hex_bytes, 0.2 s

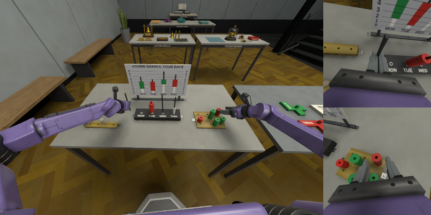R 413 522 477, -35 66 66, 89 0 46, 48. L -218 486 503, 10 63 77, 99 0 -13, 6. Base. Head -4 46. Camera 610, 0 72 69, 100 0 0

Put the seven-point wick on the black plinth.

8008008008008008007D480488F805800800800FF2800800800800800
